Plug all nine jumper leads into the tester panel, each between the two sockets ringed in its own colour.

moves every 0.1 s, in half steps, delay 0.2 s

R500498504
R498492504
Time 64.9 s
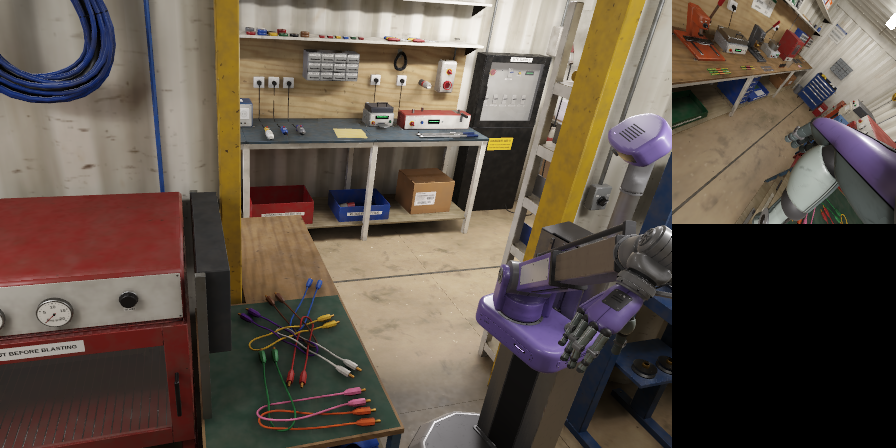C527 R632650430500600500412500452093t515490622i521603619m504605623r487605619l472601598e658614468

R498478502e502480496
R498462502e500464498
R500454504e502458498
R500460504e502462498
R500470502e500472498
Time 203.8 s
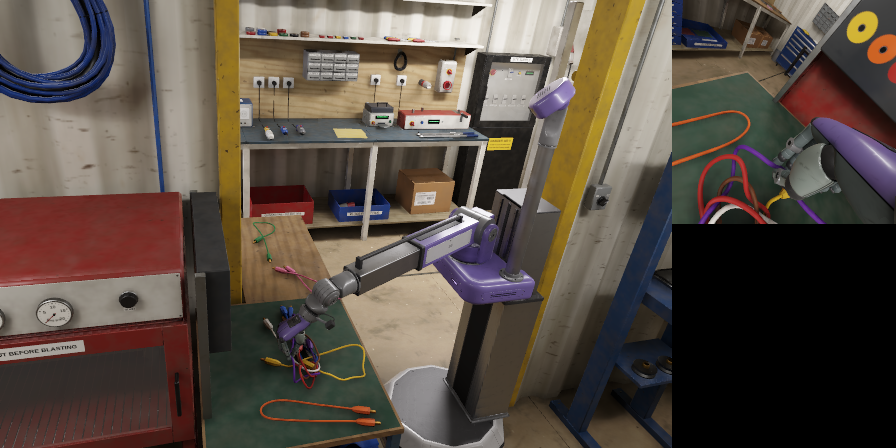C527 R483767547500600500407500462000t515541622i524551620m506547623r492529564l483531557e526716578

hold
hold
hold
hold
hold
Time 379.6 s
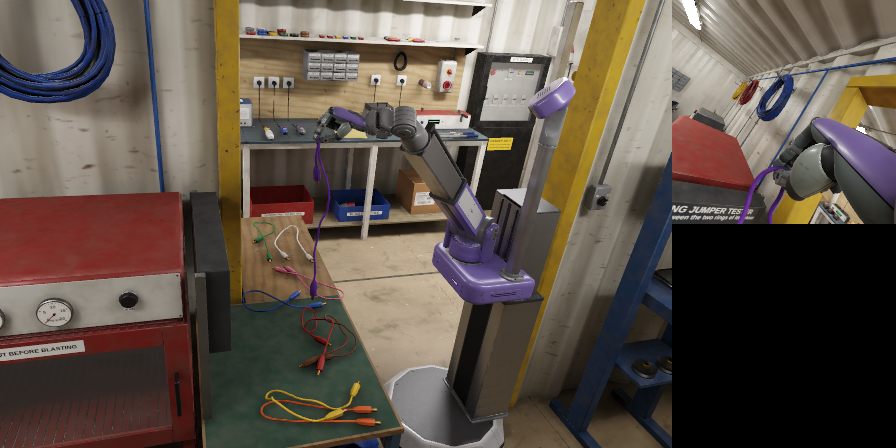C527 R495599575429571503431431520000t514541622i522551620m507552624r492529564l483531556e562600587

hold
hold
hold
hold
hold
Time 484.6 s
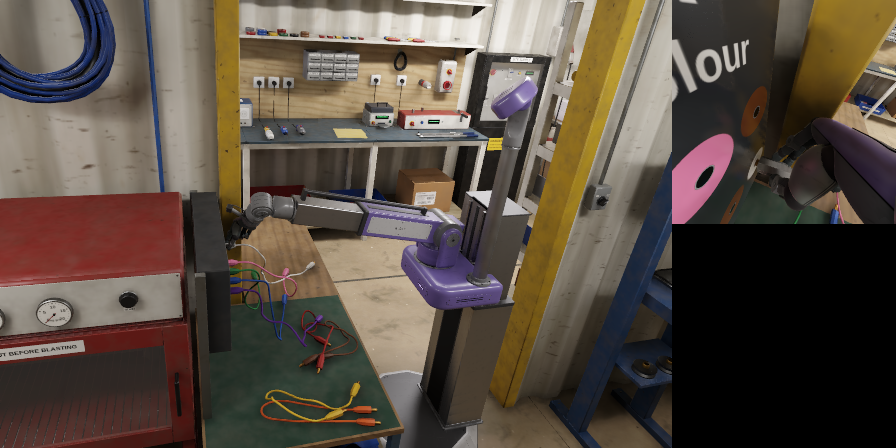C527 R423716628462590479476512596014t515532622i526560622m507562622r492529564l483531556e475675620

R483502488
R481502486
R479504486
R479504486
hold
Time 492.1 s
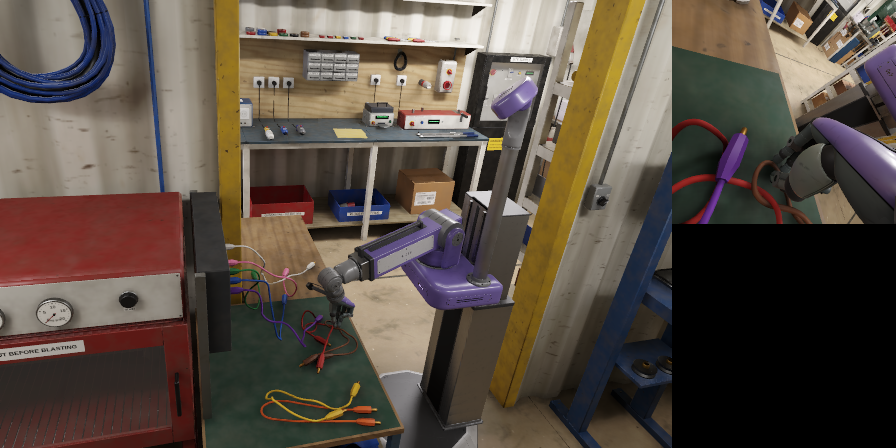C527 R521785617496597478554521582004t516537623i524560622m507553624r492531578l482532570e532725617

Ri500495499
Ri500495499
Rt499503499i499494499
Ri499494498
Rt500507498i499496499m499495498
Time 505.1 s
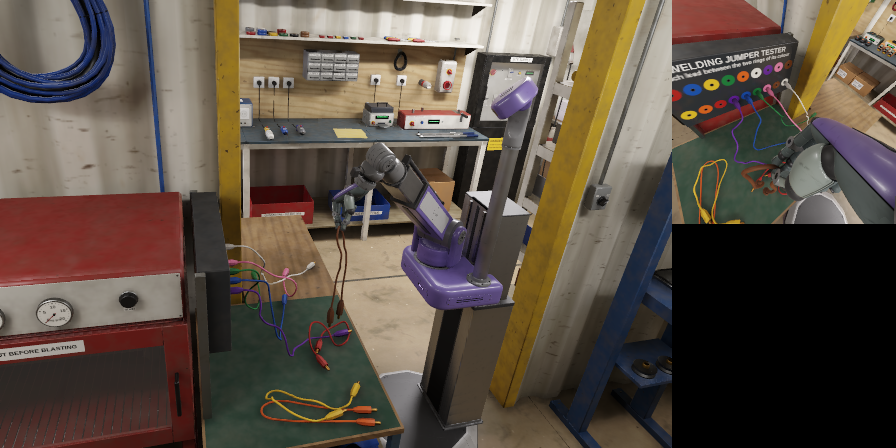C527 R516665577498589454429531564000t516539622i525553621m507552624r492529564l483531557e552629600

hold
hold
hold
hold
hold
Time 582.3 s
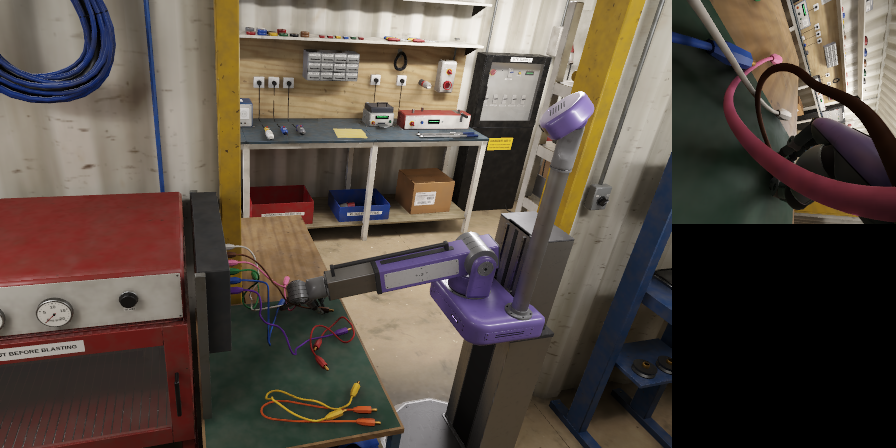C527 R506785638552585514494487599019t513529623i524563623m507562624r491531578l482532570e509738607

R502500500500500502500t505531487i498485496m499488494l502499496
Rt506532486i498484495m499486493r500499496
Rt505524491i498489497m499490496r500499496l502499496
Ri497488497r500499496l501499496
R500500502t504523491i497489497r500499496
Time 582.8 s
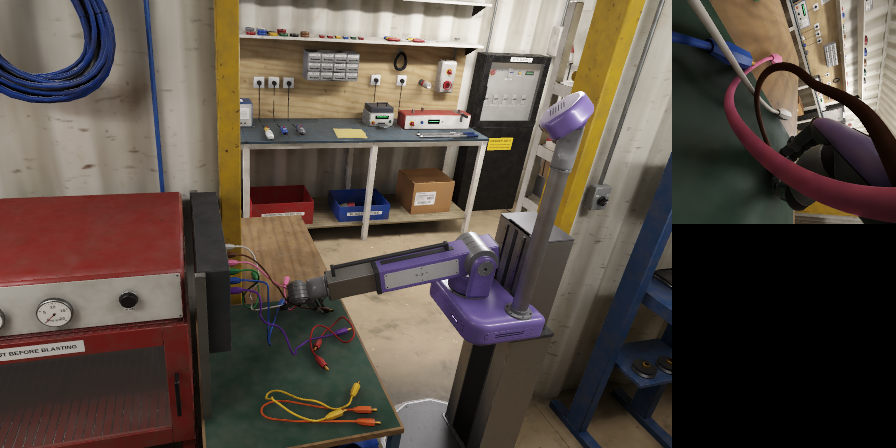C527 R506785638551585514494487599015t513531622i525561623m506561623r491530575l483531566e510738607

Ri498488497r500499496l501499496
Rr500499496
hold
Rr500499496l500501498
hold
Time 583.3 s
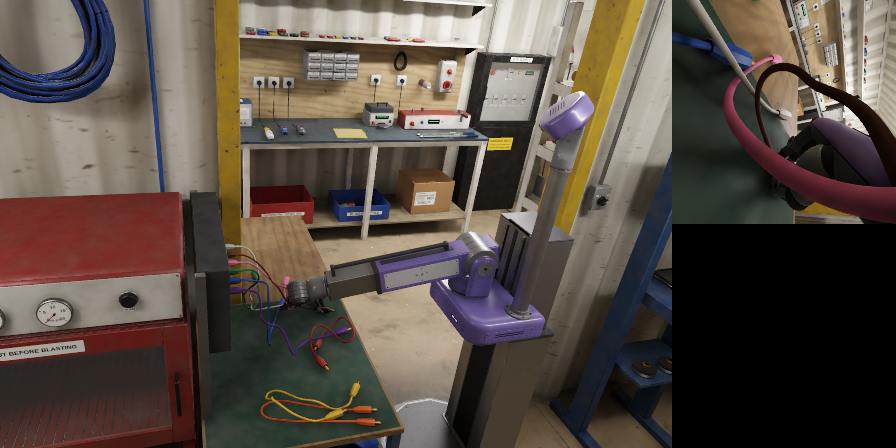C527 R506785638551585514494487599015t513531622i524561623m506561623r492528568l484530559e509738607

Rr500500496
Rl500501498
R502492502
R502482502r500500497
R504460502
R508434503
R518410504500498502500
R529396509498494504500t504524491i498488497r500501498
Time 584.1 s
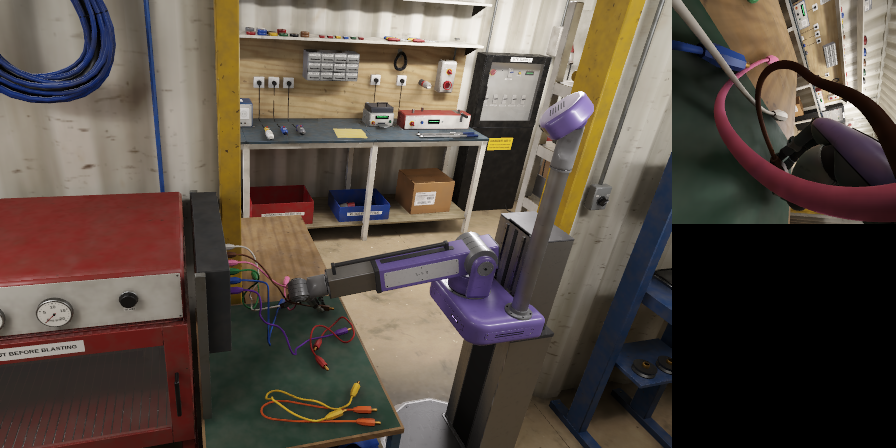C527 R506780638551585514494487599015t513531622i524561623m506561623r492528565l483531556e510732607

R529392509496486502500t505527489i498486496m500488494
R513404507494476497500t505529487i498485495m500486493
R488420501491464491500t505531486i497484495
R468432497487448489500
R457442494485438489500t506531486i497485495
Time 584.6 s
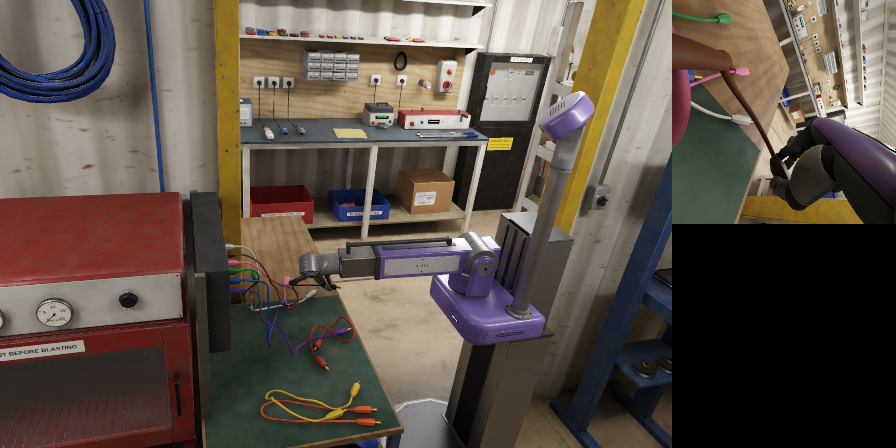C527 R510755640548586517482491598015t512531622i525560622m507561623r492529564l483531556e519710608

R455446492485432489500
R453452492485432487500
R451452493487430485500
R449454493489432485500
R449454491491432485500
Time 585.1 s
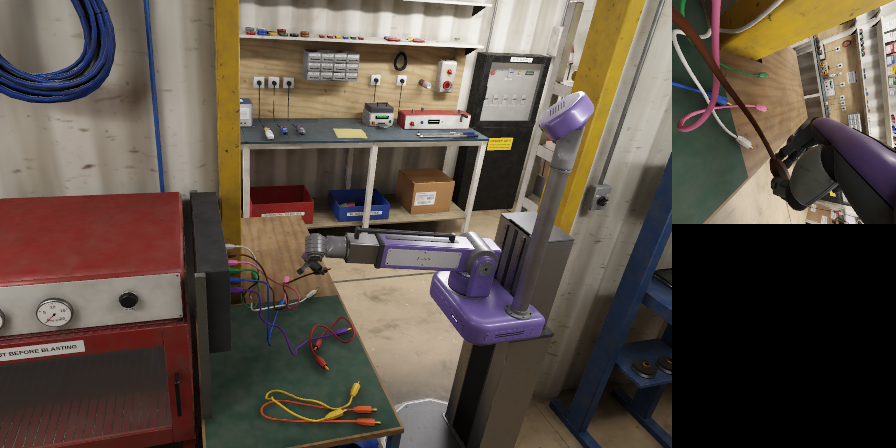C527 R499741638544584532433507574015t512531622i525560622m507561623r492529564l483531556e522696608

R449456491492432483500
R449456493494432482500
R449456493496432482500
R449454491498432482500
R449454491500432482500
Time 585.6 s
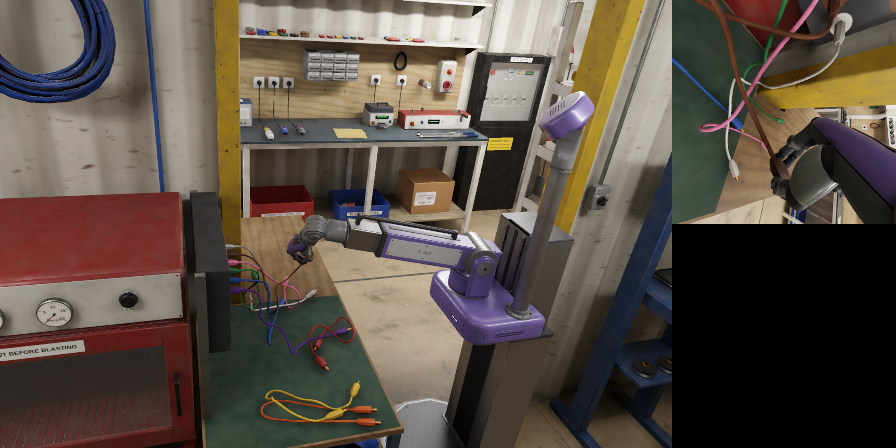C527 R486729637533580550406524524015t512531622i525560622m507561623r492529564l483531556e520684612

R451456493502432482500t508531486
R453456492504432482500
R451456493508432483500
R451454493510432483500
R451454493512434483500
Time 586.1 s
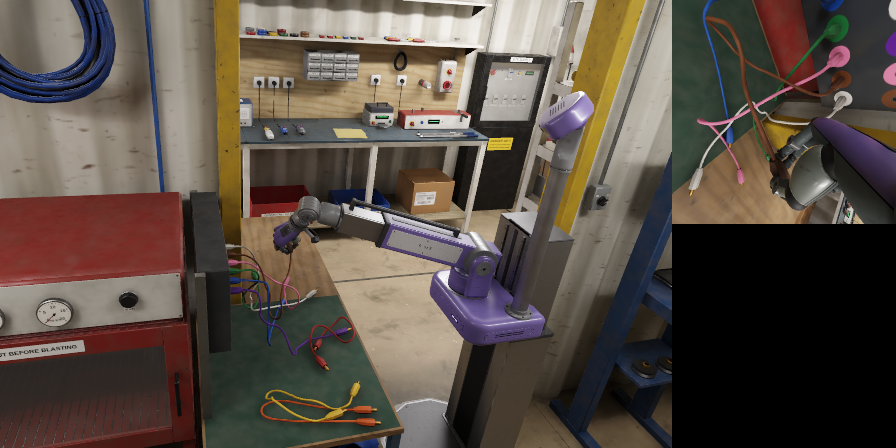C527 R472718635511575565414540469015t513531622i525560622m507561622r492529564l483531556e512673615

R451454493513434485500
R451452493515434485500
R451452493517436486500
R449450493521434486500
R447450493523436488500
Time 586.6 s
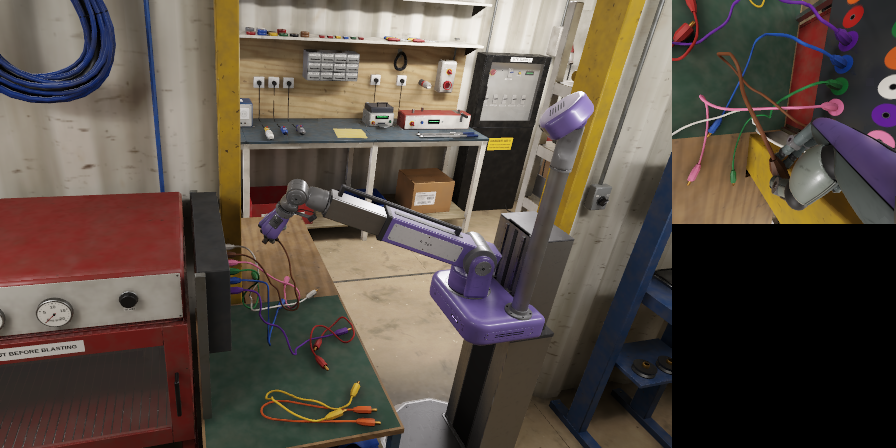C527 R458706632481567571450556434015t514530622i525560622m507561622r492529564l483531556e501662618

R445448491525436488500
R443450491525436490500
R443452491527440493500
R445462493526446498500
R447478491524454500500
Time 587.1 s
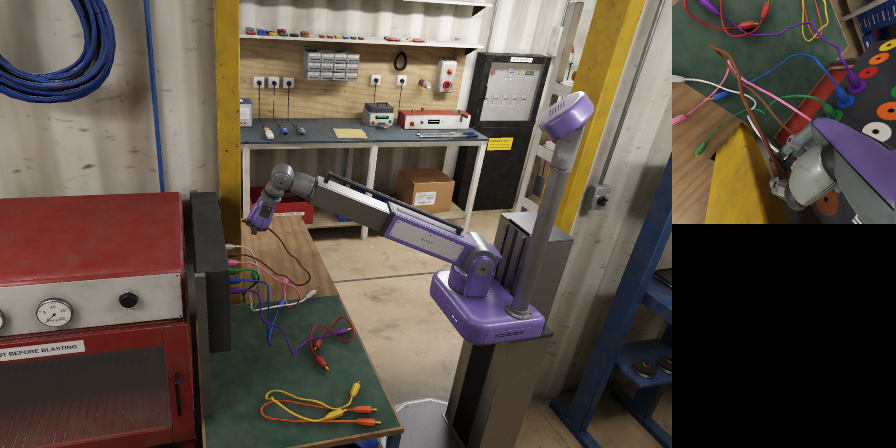C527 R442694630448557564496573432015t514530622i525561622m507561622r492529564l483531556e488651617

R457498492518466500500
R473512495510482501500
R488514499t505528488i496486496m498489495
R496506500t504523491i497489497m498491497
hold
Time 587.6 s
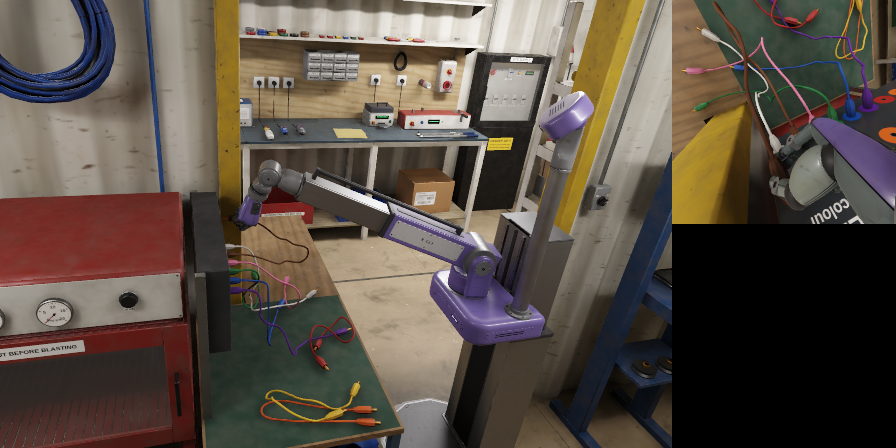C527 R430692627431548554515583446015t514531622i525561622m507561622r492529564l483531556e482652615

hold
Rm500491496
hold
hold
R504498502
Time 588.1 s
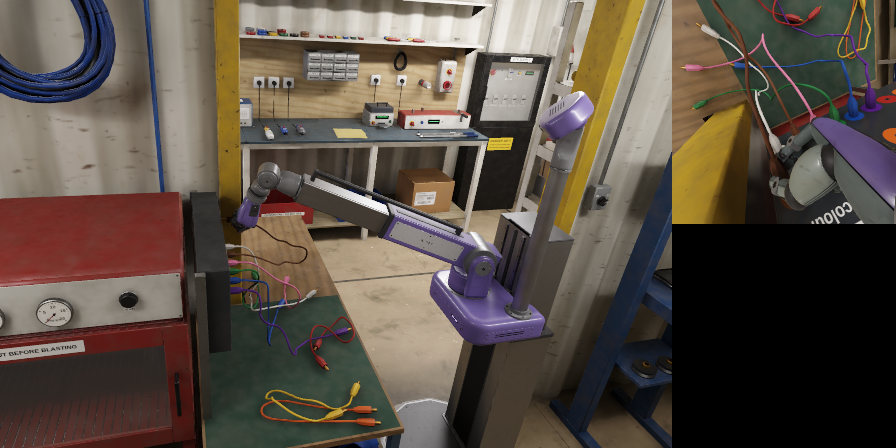C527 R430692627431548554515583446015t514530622i524561623m506561623r492529564l483531556e481652614

hold
R504496502
hold
hold
R502498502
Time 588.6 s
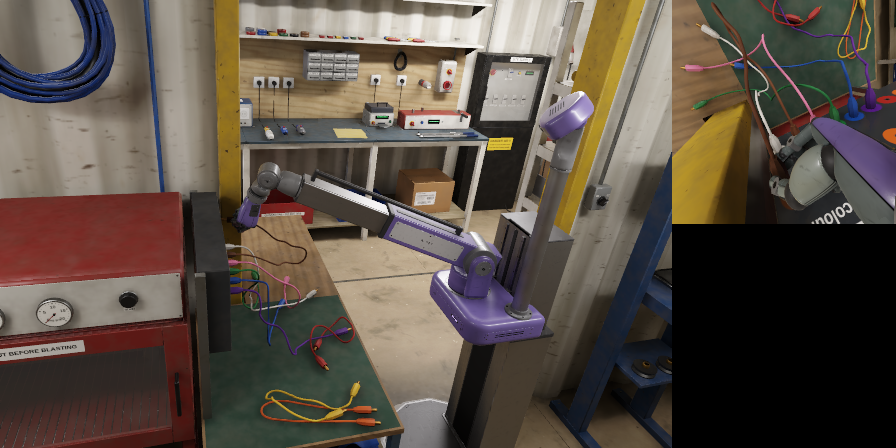C527 R430692627431548554515583446015t514530622i524561623m507561623r492529564l483531556e482652615

hold
R502498502500498498500
R496498500501494492500
R490496497503490488500
R485498495503492490500
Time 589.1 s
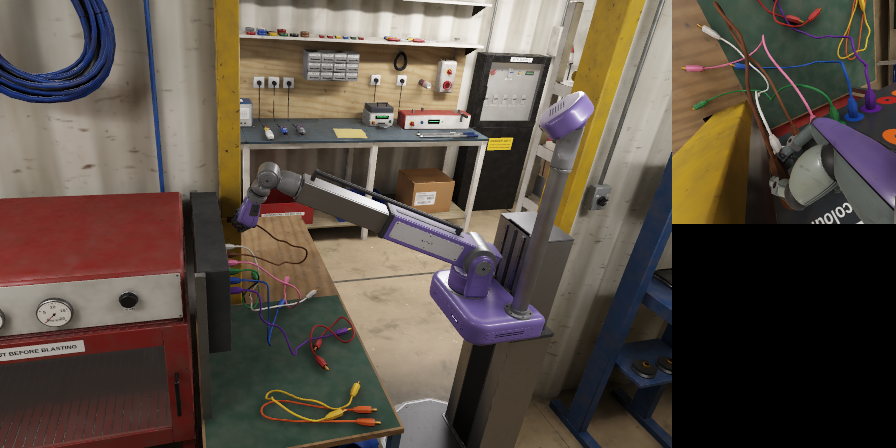C527 R430692627431549553518583447015t514530622i524561623m507561623r492529564l483531556e480652615

R487498495t503523491m499492496
R490498497
R492496499
R492496499
R494498499t503524490i497487496m500490496
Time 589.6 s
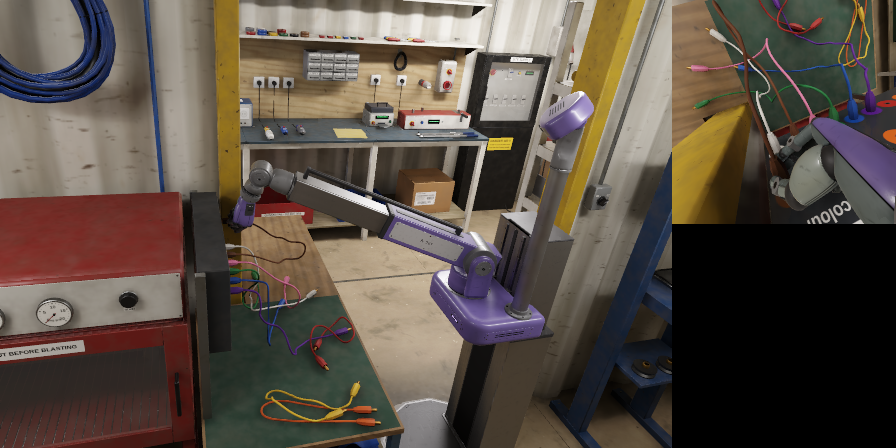C527 R426692626432552551524582449015t513531622i524561623m506561622r492529564l483531556e475651614

Rt504526489i497485496m499489496
R496498500t504529488i496484495m499487495
Rt504530486i496482494m499486494
hold
Rt504529487
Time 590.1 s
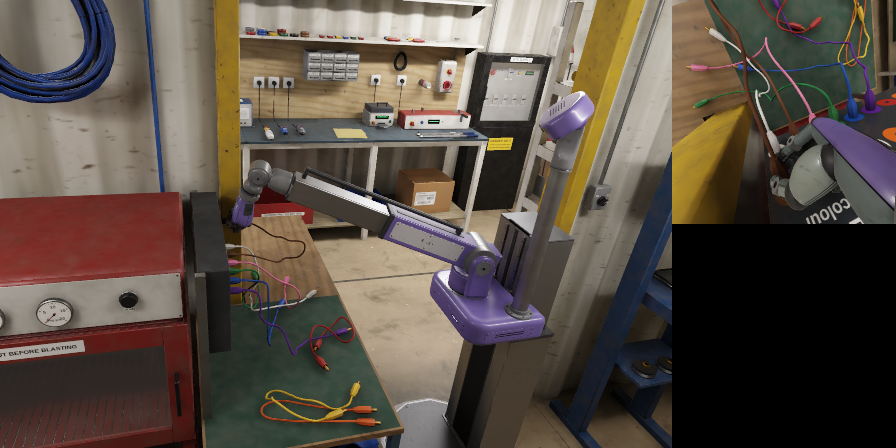C527 R426692626432552551524582449015t514532622i523562623m507561623r492529564l483531556e474651614

R494498501t506540477i496475490m498480489l501500501
R490498501t507544473i496472489m497477488
R488500501t508545472m498477487
R488500499t508545471
R490500499
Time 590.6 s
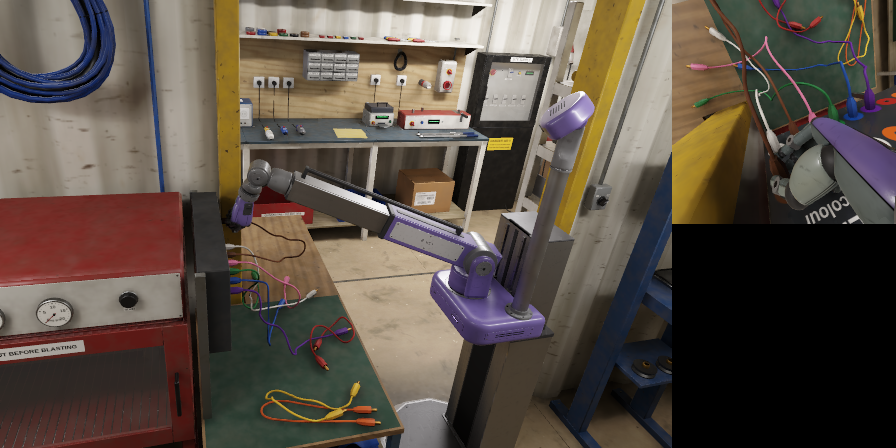C527 R425692626431552551524582449014t513532622i525561623m507561622r492529564l483531556e473650614

R488498499
R484500502
R482500500
R480500500
R478500500t509544471i495474490m497476487
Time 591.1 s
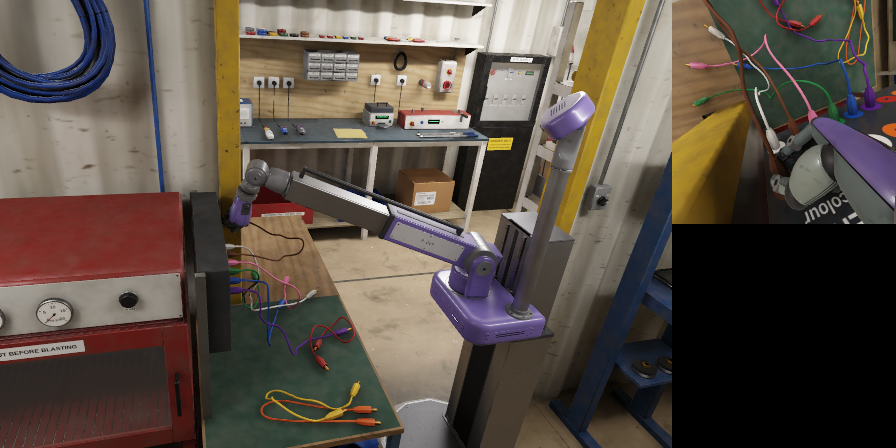C527 R424692626432552551524582449014t514533622i525562623m507562623r492529564l483531556e472650613

R478500500
hold
hold
hold
R490500505
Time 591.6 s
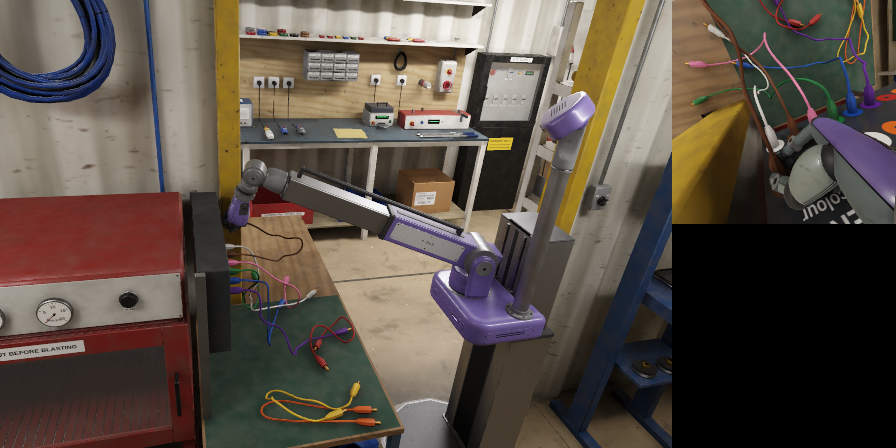C527 R422692625432552551524582449014t516533621i522563623m508562623r492529564l483531556e470650613

R496500504
R500500504
R504500502t505535481i498479493m497481491
Rt502513495i500493498m499494497r500500499
Rt501500500i500501500m501501500r500500501l501500500
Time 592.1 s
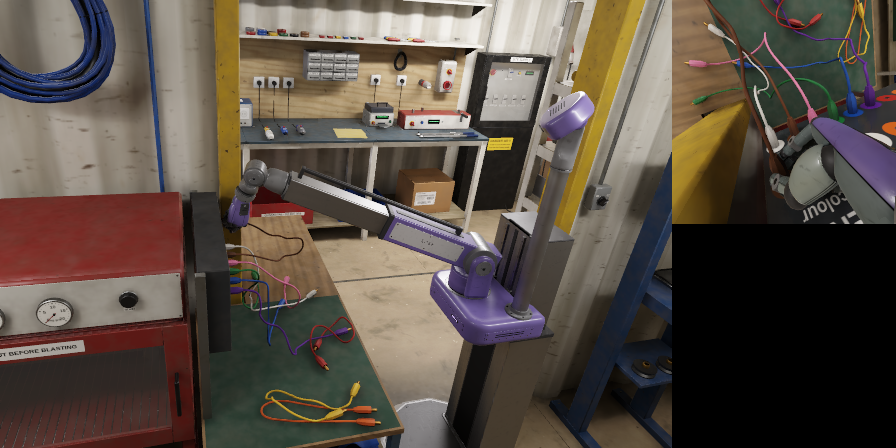C527 R423692625431552551524583449014t515533622i522563623m507562623r492529564l483531556e472650613

Rt501500500m502501500r499500500l499500500
R500500502t501500500i500501500m501501500r500500499l499500500
Rt500500499m501501500r500500499l500500501
Rt500498499i500503500m501503500l501500500
Rt500494499i500506500m500507500r500500503l501500504
Rt500492500i501507500m499508500l500499506
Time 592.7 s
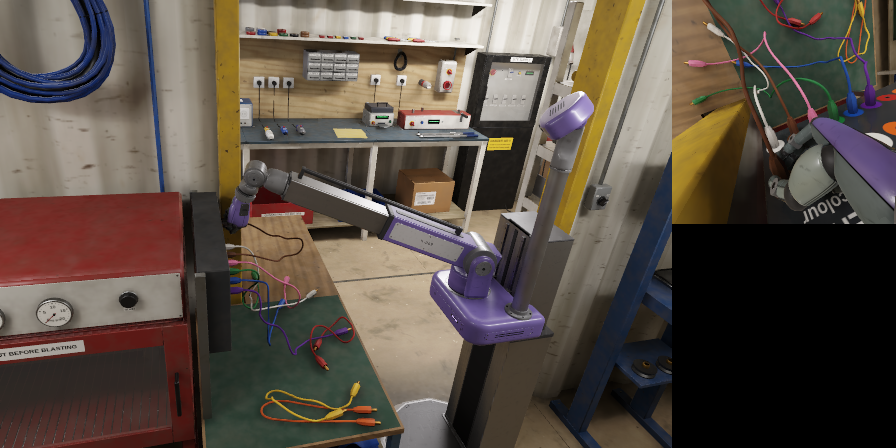C527 R423692625431552551524583449021t515529622i522566623m508564623r492529564l483531556e472651613

Rt500495500i501504500m499505500r499501509l500499508
Rt500499501i501501500m499501500l500500506
R508494497
R519490492500502500500r500501503l500501503
R539490484496508498500t500503500i500496500m499497500r500502505l500502507
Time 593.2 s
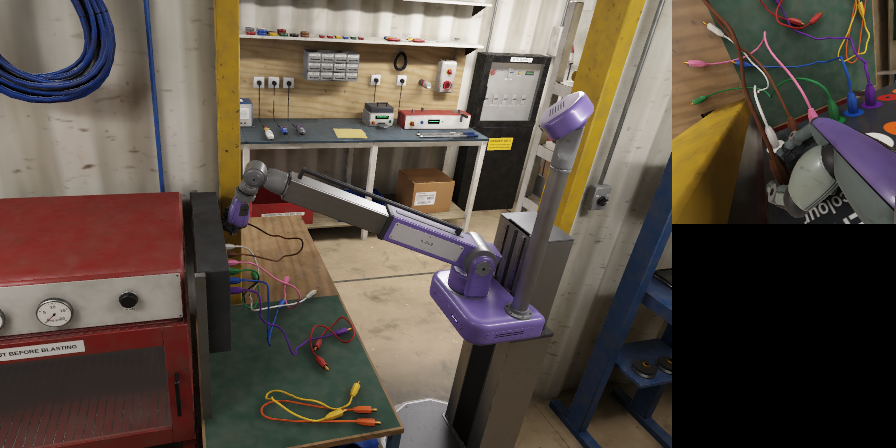C527 R423692625431552551524583449032t515524622i523571623m507571623r491530573l483531564e472651613

R562496476488518497500t500506500i500495500m500495500
R580510474480532498500i500495500m500495500
R588528479472544501500t500505500i500494500m500495500
R585544488466554503500t500504500i500495500m500495500
R582554494464558505500t500504500i500494499m500495500
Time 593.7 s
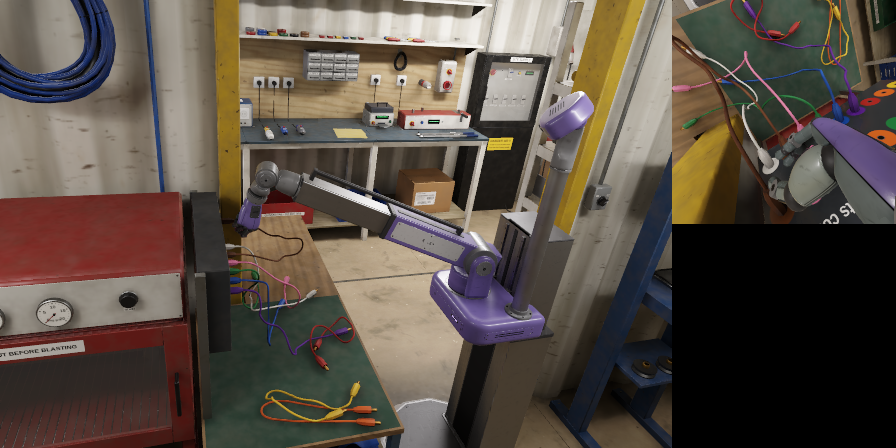C527 R439694620443559557512575435021t515529622i523566623m507565623r491532579l482532570e484651610

R578558501465560507500t500504500i500495499m500495500
R575560505467562511500t500505500m500495500
R571560509471564513500t500504500m500496500
R569558511473564515500t500504500
R566556514476564518500t500503500
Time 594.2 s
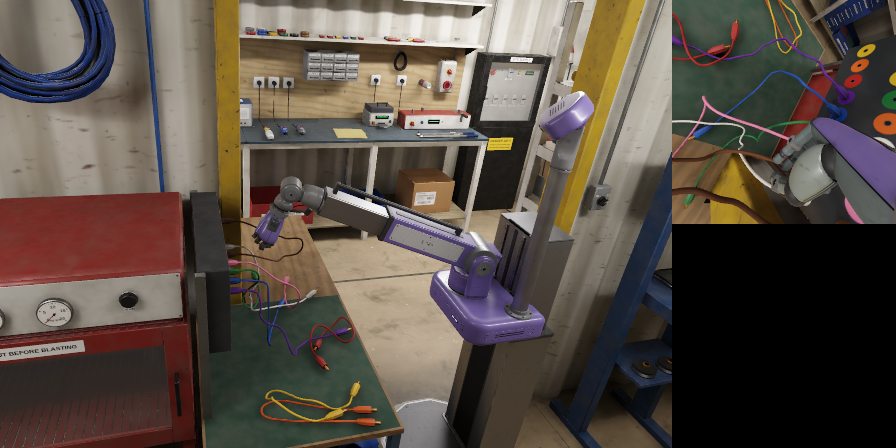C527 R459710620470573561467552421008t515536622i523559622m507558623r491532579l482532570e504665613

R564558516478566520500
R560556518482564522500
R558558521484564522500t500504498i500502500m500498499r500499499
R556556523486566523500t501515494i499497499m499492497r500499496l500499498
R553556525488568525500t499500500i500502500m499500500r500500499l500500501
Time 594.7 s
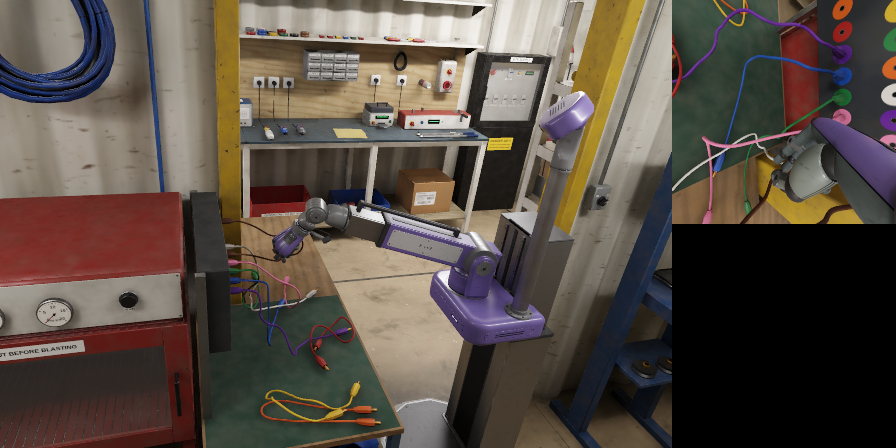C527 R475725624490581558421529447004t516539622i523559622m507556623r491532579l482532570e524680614

R549554529492568525500i501501501m500502501l500500501
R546554536494568525500i501502501r500500501
R540554540499568526500
R535554549500568524500i500498499
R527554556502568524500t501503499i500498500m500498499
